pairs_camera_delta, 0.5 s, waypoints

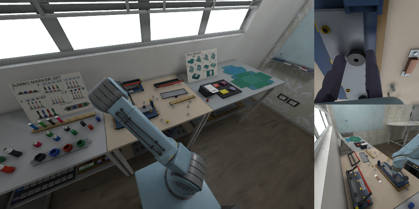R -254 48 798, 0 70 72, -56 -59 58, 32. Head -23 46. Camera 669, 0 -70 -72

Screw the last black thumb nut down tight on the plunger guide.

position x=-6 y=+10 z=-9 rotation rx=-0.1 ry=-44.9 rz=-46.2 | head pan=+0.1 tilt=+0.0
